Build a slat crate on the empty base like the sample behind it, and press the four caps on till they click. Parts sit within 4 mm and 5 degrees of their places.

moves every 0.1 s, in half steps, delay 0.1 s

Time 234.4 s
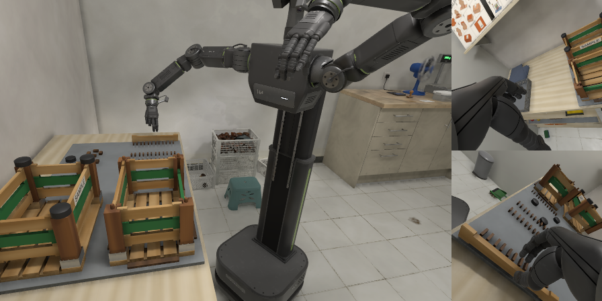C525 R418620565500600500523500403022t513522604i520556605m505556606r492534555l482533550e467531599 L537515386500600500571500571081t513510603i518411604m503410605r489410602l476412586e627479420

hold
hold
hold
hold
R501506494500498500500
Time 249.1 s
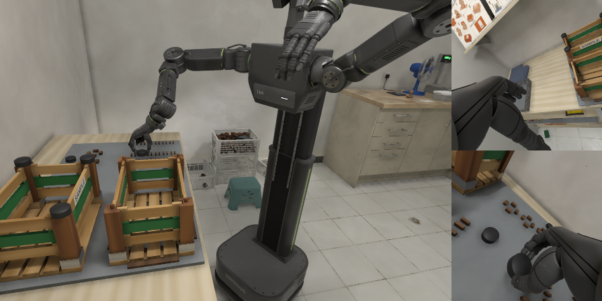C525 R424613484500600501401500487034t513515604i520562605m505562605r492534549l482533545e447533554 L538515385500600500571500571081t513510603i518411604m503410605r489410602l476412586e627479421

R510426390500526500500e510440367 Le498496500
R510424390500526500500e521428363
R508424390500526502500e535428360
R508422390500526502500r500501499l500501499e546436366
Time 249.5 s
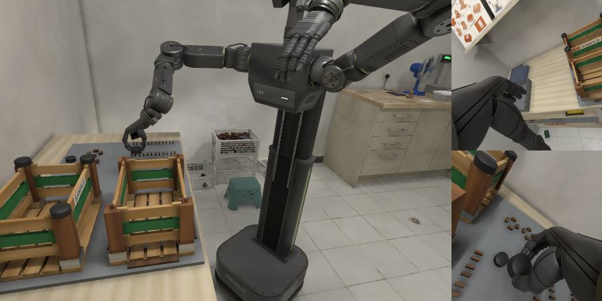C525 R425601465501600501400501502034t512515604i520562605m505562605r492535548l482534544e448524534 L538515385500600500571500571081t513510603i518411604m503410605r489410602l476412586e628478421

R508422390500524502500e557448370
R508424388500526500500e568464374
R508428388500526500500e577488374
R507454405498522500500e570514392
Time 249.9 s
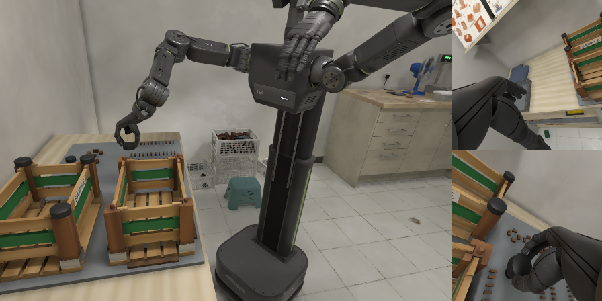C525 R426588446501600501401500517034t512515604i520562605m505562605r492535547l482535543e456515512 L538515385500600500571500571081t513510603i518411604m503410605r489410602l476412586e628479421

R507502435498514500500e554536422
R504530469
R500530492
hold
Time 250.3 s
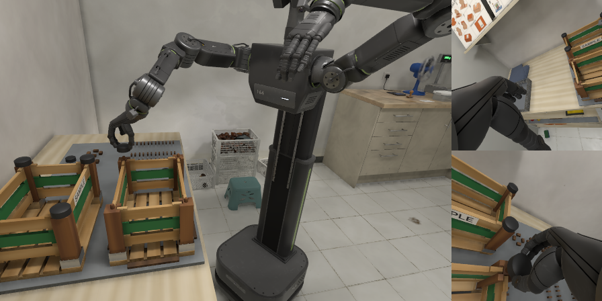C525 R427585432501600501404501527034t512515604i520562605m505562605r492535547l482535543e466518497 L538516385500600500571500571081t513510603i518411604m503410605r489410602l476412586e628479421

hold
hold
hold
hold
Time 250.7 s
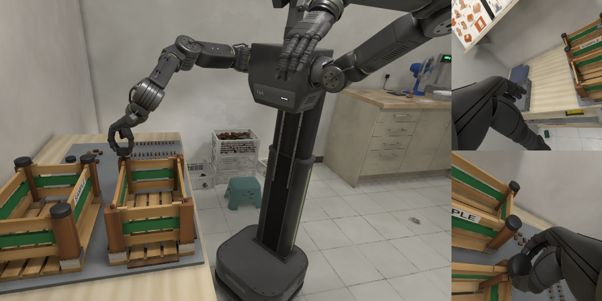C525 R427587432501600501404500527034t512515604i520562605m505562605r492535547l482535543e466519497 L538515385500600500571500571081t513510603i518411604m503410605r489410602l476412586e628479421

hold
hold
R500498508
hold
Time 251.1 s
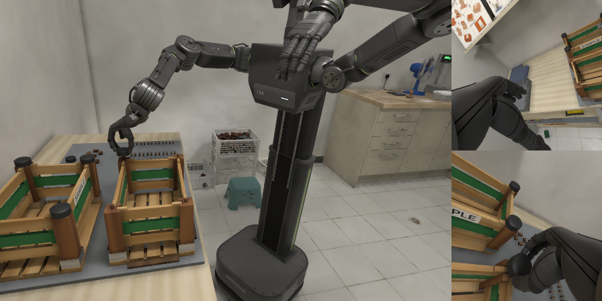C525 R427587432501600501404500527034t512515604i520562605m505562605r492535547l482535543e466519497 L538515385500600500571500571081t513510603i518411604m503410605r489410602l476412586e628479421

hold
hold
hold
R500502500506502501500
R500506498511502502500
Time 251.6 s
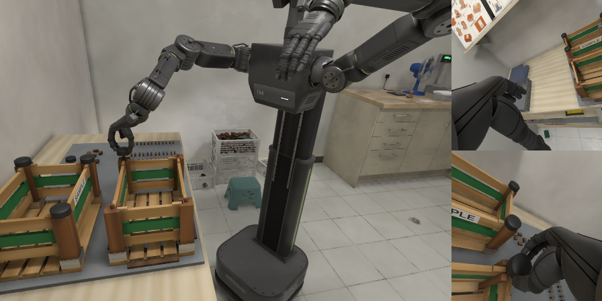C525 R427587432501600501404500527034t512515604i520562605m505562605r492535547l482535543e466519497 L538515385500600500571500571081t513510603i518411604m503410605r489410602l476412586e628479421

R502508498
R502510500
R501512504
R501514504
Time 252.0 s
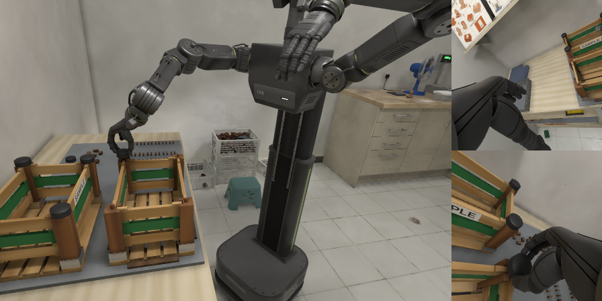C525 R427588432500600506404498528034t512515604i520562605m505562605r492535547l482535543e469522494 L538516385500600500571500571081t513510603i518411604m503410605r489410602l476412586e628479421

R499512504
R501510504
hold
hold
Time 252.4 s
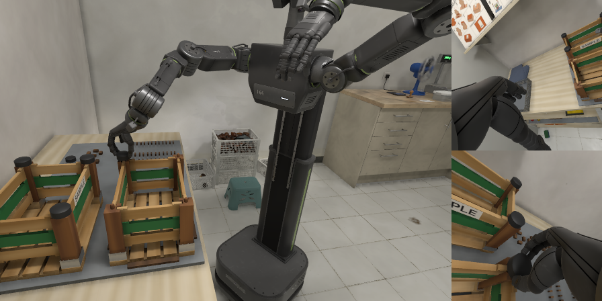C525 R427591432500600506404498528034t512515604i520562605m505562605r492535547l482535543e469523494 L538515385500600500571500571081t513510603i518411604m503410605r489410602l476412586e628479421

hold
hold
R501500504t502525493i499488497m500487495r500501501
R501502504t504537485i498481495m500481492
R501504504t504539484i498480495m500480492r500501500
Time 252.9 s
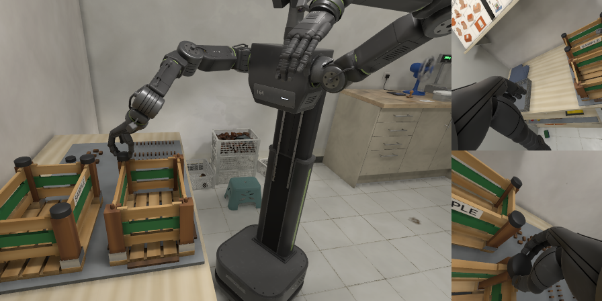C525 R427591432500600506404498528033t512516604i520561605m505561605r492536547l482535543e469523494 L538515385500600500571500571081t513510603i518411604m503410605r489410602l476412586e628479421

R501506504t504540483i498480494m499479491
R501514504i498479494
R501522504
R501532504t506539483
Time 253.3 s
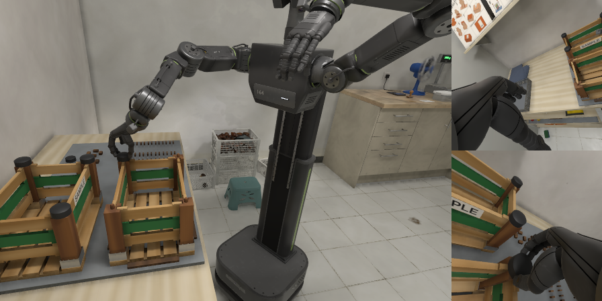C525 R427592432499600505404498528032t510517604i520561605m505561605r492536547l482535543e469524493 L538515385500600500571500571081t513510603i518411604m503410605r489410602l476412586e628479421

R499540504
R499536504
Rm500481494
R501518504
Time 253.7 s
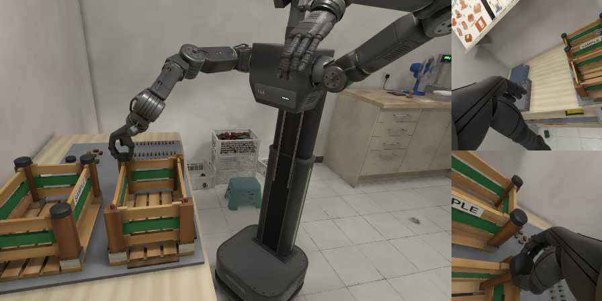C525 R427593432499600505404497528030t510517604i520559605m505560603r492536547l482535543e470526493 L539515386500600500571500571081t513510603i518411604m503410605r489410602l476412586e627478421

R500504502
R500492502
R501484504
R503482504
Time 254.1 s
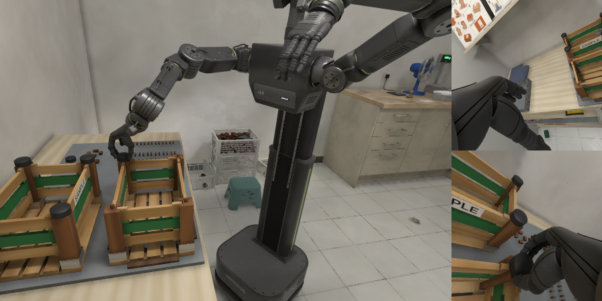C525 R426593432499600506404498528031t511517604i520560605m506561604r492536547l482535543e470526493 L537516385500600500571500571081t513510603i518411604m503410605r489410602l476412586e627479421

Rt506538484
Rt505536485i498481494m499481493
hold
Rt504535487i497482495m498482494
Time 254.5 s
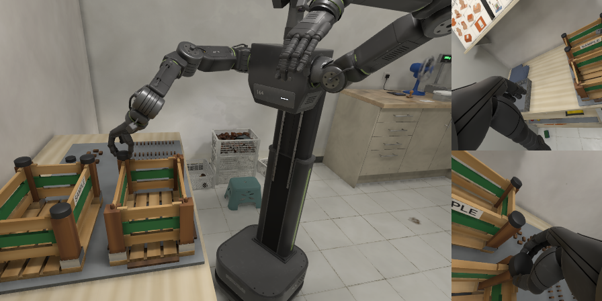C525 R427591432499600506404498528031t512517604i521560605m506561605r492536547l482535543e469524494 L538515385500600500571500571081t513510603i518411604m503410605r489410602l476412586e628479421

Rt504534487i497483495
R501504504m499483494
R501512506t504533488
R503514505t502518496i499491498m500491498
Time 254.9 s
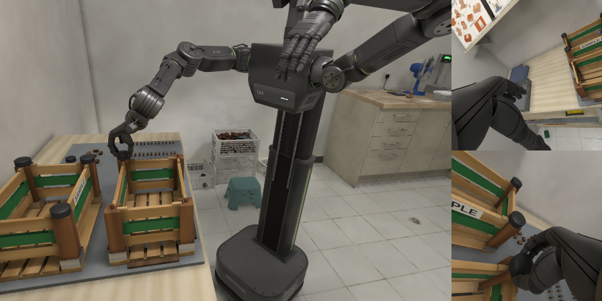C525 R427591432499600506404498528031t511517604i520560605m505561605r492536547l482535543e469524494 L538515385500600500571500571081t513510603i518411604m503410605r489410602l476412586e628479421

R503510504500500498500t499500500i499500500m499500500
Rt500499500i500501500m499501500
Rt500499500i500502500m499502500
Rt501499500i500502500m500502500
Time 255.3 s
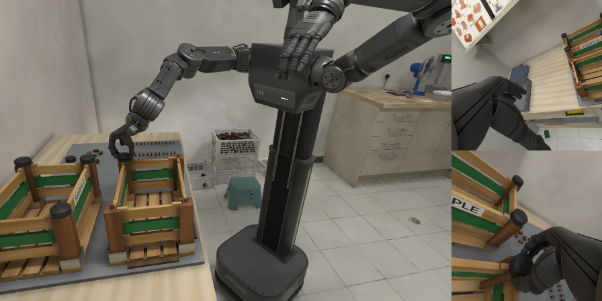C525 R427593432500600506404498528035t511514604i520562605m505563605r492536547l482535543e469525493 L538515385500600500571500571081t513510603i518411604m503410605r489410602l476412586e628479421

Rt501498500i500503500m500502500
Rt501492500i500508500m500508500r500498502l500500501
Rt501494500i500506500m500507500r500499502l501499504
Rt501497500m500504500r500498505
Rm501500500r500500504l500499502
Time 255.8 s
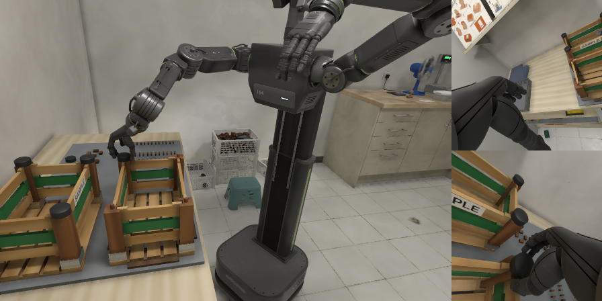C525 R427593432500600506404499528048t512509604i520569605m505569605r492535549l482534544e469526493 L538515385500600500571500571081t513510603i518411604m503410605r489410602l476412586e628479421

R499482504t500497500i500504500m501503500r500499503l500500501
R499454504t500497500l500500501
R491440524r500500502e482452524
R475450560498500500500r500500502l500500501e459440557
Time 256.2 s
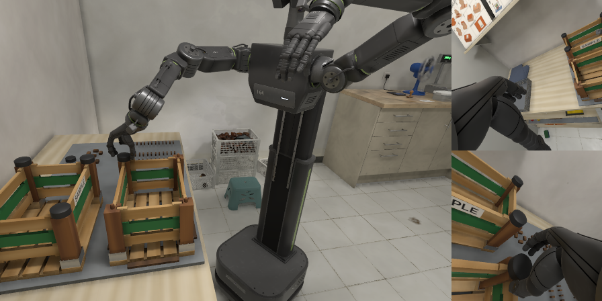C525 R427591432500600506404498528053t512507604i520572605m506572605r492534553l482533547e469524494 L538515385500600500571500571081t513510603i518411604m503410605r489410602l476412586e628479421

R458476596496500501500l500500501
R449502619494500499500r500500502l500500501
R444528626494500499500l500500501
R447550621l500500501e450500594
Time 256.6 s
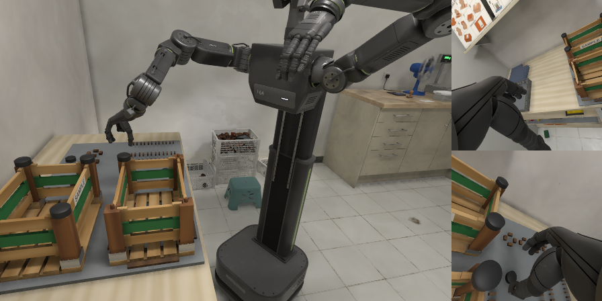C525 R421585444499600504404498528055t512506604i520573605m506573605r492534555l482533548e460515506 L538515385500600500571500571081t513510603i518411604m503410605r489410602l476412586e628479421

R454574605496500499500l501499502e462520573
R465598580
R477618556e482576524
R488632531e494596501 Le494498499
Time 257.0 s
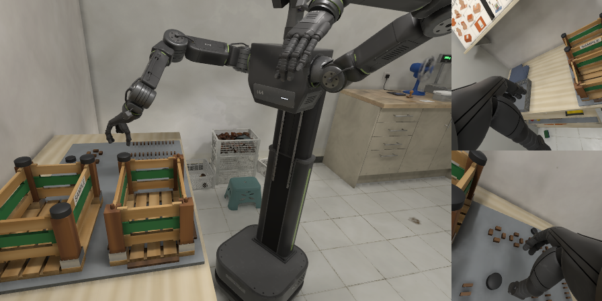C525 R413596462500600501404500527055t512506604i520573605m506573605r492534556l482533550e452516521 L538515385500600500571500571081t513510603i518411604m503410605r489410602l476412586e628479421

R497630515e504602491
R501616506e511596485
R503586504e513570485
hold
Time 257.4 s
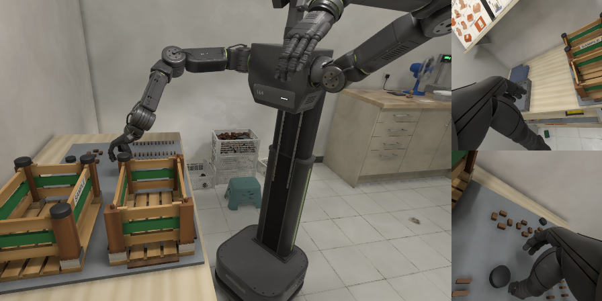C525 R411618466500600501404500527055t512506604i520573605m506573605r492534556l483532550e452532520 L538515385500600500571500571081t513510603i518411604m503410605r489410602l476412586e628479421

R502518502
hold
hold
R500498502
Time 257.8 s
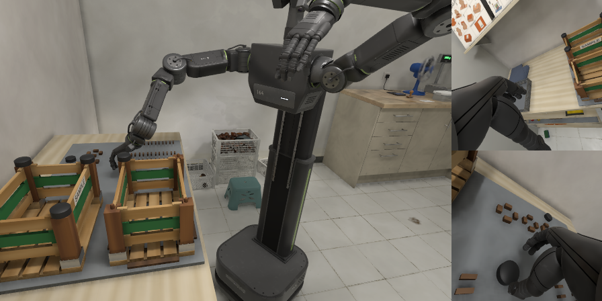C525 R411624466500600501404500528055t512506604i520573605m506573605r492534556l483532550e453537519 L538515385500600500571500571081t513510603i518411604m503410605r489410602l476412586e628479421

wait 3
R502498502
hold
hold
R504510499498500500500
R507522496
R508534498498502500500e511538492
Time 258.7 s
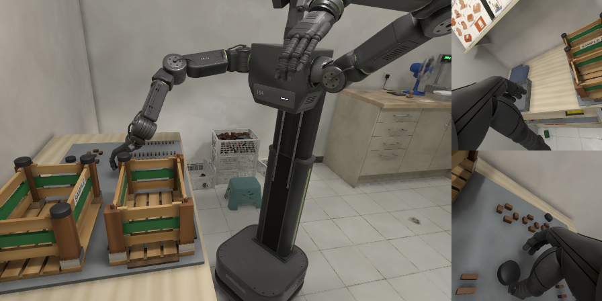C525 R411625465500600500404500528055t512506604i520573605m506573605r492534556l483532550e453537519 L538515385500600500571500571081t513510603i518411604m503410605r489410602l476412586e628479421

R504538499t500503500i500498500m500497500e513542493
R501536504t500509500i500492500m500492500
R501530504t500512500i500488500m500488500
R501518504t500503500i500499500m500499500
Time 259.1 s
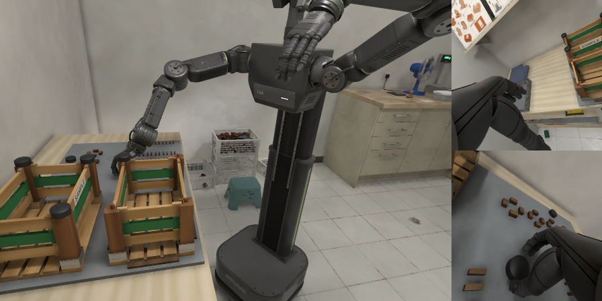C525 R412631465500600500404500528045t512510604i520568605m506568605r492534556l483532550e455543518 L538515385500600500571500571081t513510603i518411604m503410605r489410602l476412586e628478421

Rt501507499i500497499m500497499r500500498l500501499
Rt500498500i500496500m499500500r500499500
Rt501504500m500496500r500500499l500500499
Rt501509499i499494500m500494500r500500498l500500498
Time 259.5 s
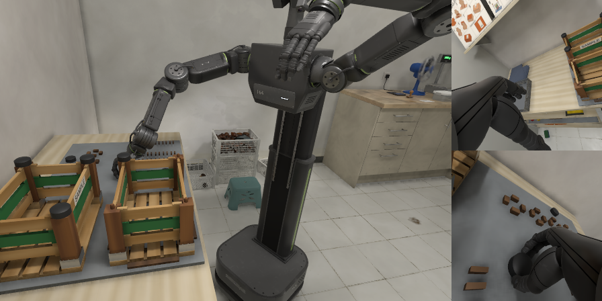C525 R412633465500600500404500528037t513514604i520563605m505565605r492534555l482533550e455545518 L538515385500600500571500571081t513510603i518411604m503410605r489410602l476412586e628478421

Rt501513498i499495499m500494499
R502484502r500500498l500500498
R502460502i500494499m500494499r500500498l501500498
R504428499r500500498
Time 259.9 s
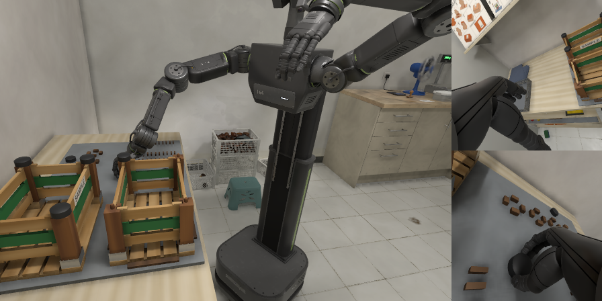C525 R412632465500600500404500528034t513516604i520562605m505563605r492534553l482533548e455545518 L538515385500600500571500571081t513510603i518411604m503410605r489410602l476412586e628478421

R510398498r500500498l500500498
R527384491i499494499r500500498l500500498e482424522
R546382485t501513498i499493499m500493498r499500498e488420511
R569394476t501515497i499492499r499500498l500501498e498420492 Le495504495
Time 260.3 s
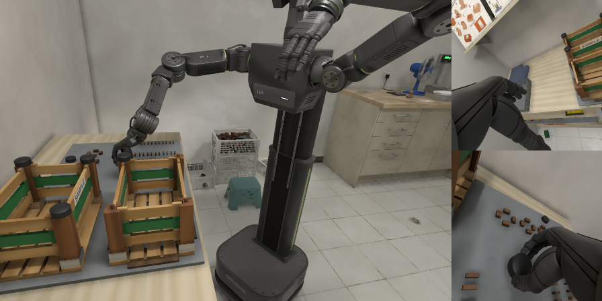C525 R414616464499600499404500528034t513516604i520562605m505563605r492534550l482533545e452535522 L538515385500600500571500571081t513510603i518411604m503410605r489410602l476412586e628478421

R587410468t501516497m500492498r500501498e509422474
R602426461e523416452
R610434457l500501499e536410438
R614440457e550408427
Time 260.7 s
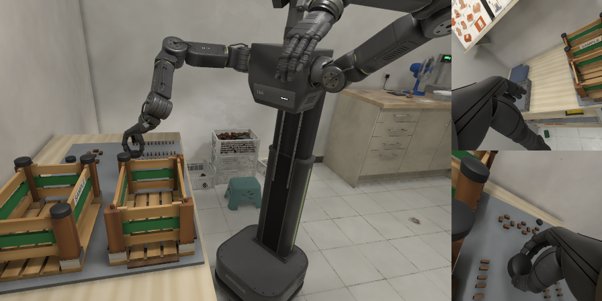C525 R428601458499600499404500528034t513516604i521562606m506563605r492535548l482534544e452522519 L538515385500600500571500571081t513510603i518411604m503410605r489410602l476412586e628479420

R612442459r499501499e559412427
R612442459e565422428
R612442459e563438436
R614442459e562450443
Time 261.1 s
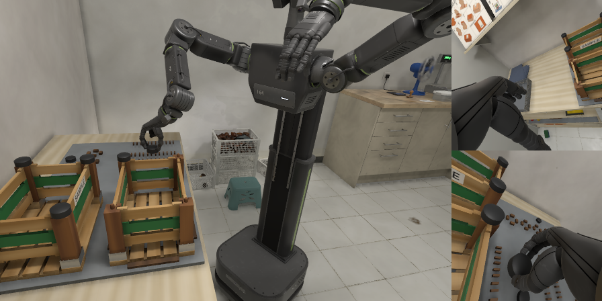C525 R447591450499600499404499528034t513516604i521562606m506563605r491535547l482535543e461506508 L538515385500600500571500571081t513510603i518411604m503410605r489410602l476412586e628479421

R614444459e570450443
R599466464e563466448
R571502476502500500500e546496454
R538526488t502513497i499493498m499493498r500501499e524518467
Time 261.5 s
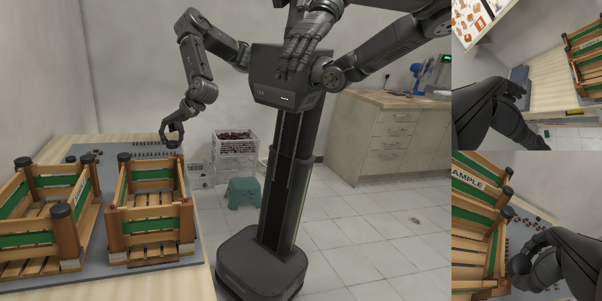C525 R465583443499600500404499528034t513516604i521562606m506563605r491535547l482535543e472497499 L538515385500600500571500571081t513510603i518411604m503410605r489410602l476412586e628479420

R516526497t501511498i499494499m499495499
hold
R501502504i499495499
Ri499494499
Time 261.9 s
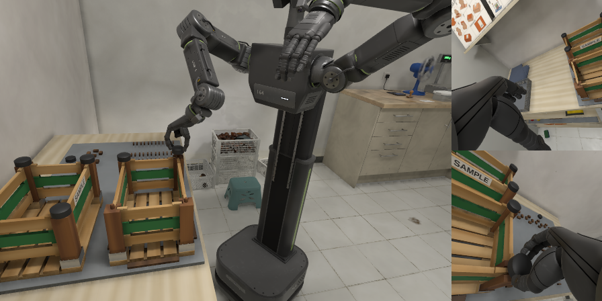C525 R468587442499600501404499528034t513516604i520562606m505563605r491536547l482535543e475499495 L538516385500600500571500571081t513510603i518411604m503410605r489410602l476412586e627479420

hold
hold
R500500502502500500500
R500500502504500501500
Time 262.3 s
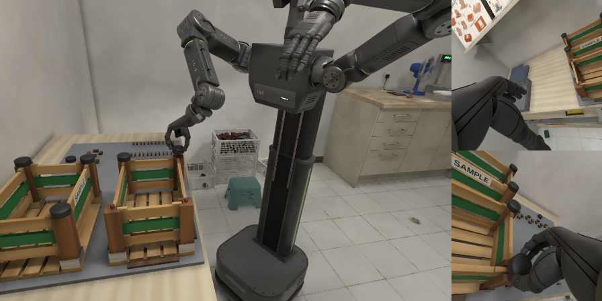C525 R468587442499600501404499528034t513516604i520562606m505563606r491536547l482535543e475499495 L538515385500600500571500571081t513510603i518411604m503410605r489410602l476412586e628479420

R501504504
R501506504
R501512504
R501514504
